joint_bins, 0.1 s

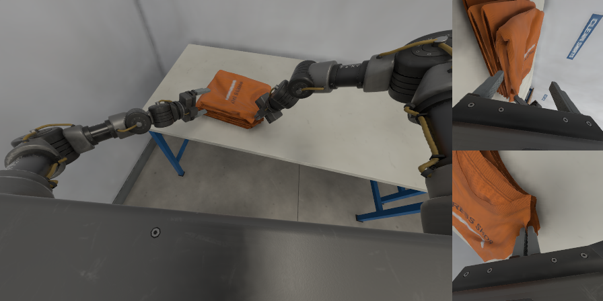R joints 94 19 -122 87 -36 -6 25, 632 -96 86, 31 30 -90, -65 -62 -44, 3. L joints 49 45 -73 103 -3 -18 -26, 641 144 150, 73 -61 -31, 23 -20 95, 95. Torso joints 766. Base. Head 5 60. Camera 117 6 645, 50 4 -87, 9 -100 0

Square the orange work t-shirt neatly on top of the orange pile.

128 128 128 128 127 127 128 0 128 128 128 128 128 128 128 220 128 128 128 128 128 128
